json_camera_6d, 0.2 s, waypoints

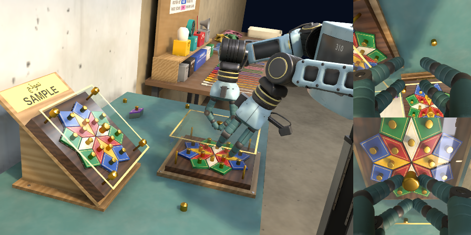R 127 23 1058, -14 96 24, 96 19 -21, 16, tips 19 -18 131, 19 15 131, -19 7 128, -19 -6 127. L 127 64 848, -47 74 48, -43 28 -86, 20, tips 18 18 131, 19 -18 131, -19 -18 131, -19 18 131. Base. Camera 522, 10 -93 -36
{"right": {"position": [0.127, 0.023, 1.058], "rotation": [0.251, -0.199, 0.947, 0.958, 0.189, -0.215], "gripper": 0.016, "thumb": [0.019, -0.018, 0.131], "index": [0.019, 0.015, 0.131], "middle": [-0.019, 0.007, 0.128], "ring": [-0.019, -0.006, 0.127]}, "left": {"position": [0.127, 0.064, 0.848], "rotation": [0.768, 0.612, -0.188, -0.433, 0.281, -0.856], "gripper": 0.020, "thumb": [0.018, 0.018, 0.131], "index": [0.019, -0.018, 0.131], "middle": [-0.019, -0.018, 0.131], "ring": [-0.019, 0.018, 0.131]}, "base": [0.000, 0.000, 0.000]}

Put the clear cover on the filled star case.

{"right": {"position": [0.121, 0.051, 1.055], "rotation": [0.249, -0.188, 0.950, 0.958, 0.193, -0.213], "gripper": 0.001, "thumb": [0.018, -0.010, 0.128], "index": [0.019, 0.002, 0.126], "middle": [-0.019, 0.005, 0.127], "ring": [-0.019, -0.004, 0.126]}, "left": {"position": [0.127, 0.064, 0.849], "rotation": [0.768, 0.612, -0.188, -0.434, 0.281, -0.856], "gripper": 0.020, "thumb": [0.018, 0.018, 0.131], "index": [0.019, -0.019, 0.131], "middle": [-0.019, -0.018, 0.131], "ring": [-0.019, 0.018, 0.131]}, "base": [0.000, 0.000, 0.000]}
